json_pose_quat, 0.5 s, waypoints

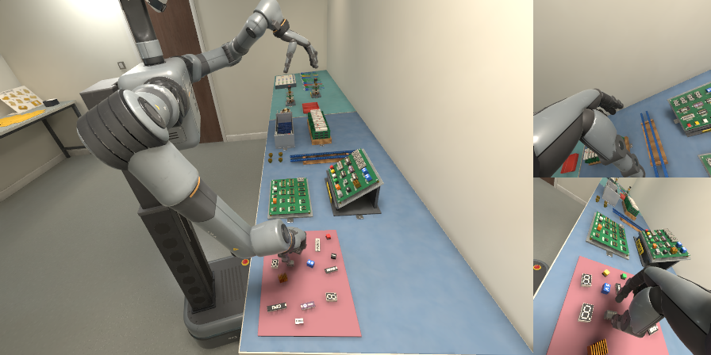R 320 -414 904, 0 0 -100, 67 74 0, 10, tips 17 28 123, 25 65 125, 6 44 75, -13 40 67. L 551 94 1323, 0 0 -100, -100 0 0, 96, tips 17 13 122, 29 -106 123, 6 -107 125, -18 -107 121. Base. Camera 221 -877 1509, 11 82 -56, 97 -22 -12
{"right": {"position": [0.320, -0.414, 0.904], "rotation": [0.002, -0.361, -0.933, -0.002], "gripper": 0.010, "thumb": [0.017, 0.028, 0.123], "index": [0.025, 0.065, 0.125], "middle": [0.006, 0.044, 0.075], "ring": [-0.013, 0.040, 0.067]}, "left": {"position": [0.551, 0.094, 1.323], "rotation": [0.000, 0.707, -0.707, 0.000], "gripper": 0.096, "thumb": [0.017, 0.013, 0.122], "index": [0.029, -0.106, 0.123], "middle": [0.006, -0.107, 0.125], "ring": [-0.018, -0.107, 0.121]}, "base": [0.000, 0.000, 0.000]}

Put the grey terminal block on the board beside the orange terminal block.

{"right": {"position": [0.320, -0.418, 0.896], "rotation": [0.001, -0.363, -0.932, -0.002], "index": [0.025, 0.066, 0.125], "ring": [-0.013, 0.040, 0.066]}, "left": {"position": [0.551, 0.095, 1.322]}}
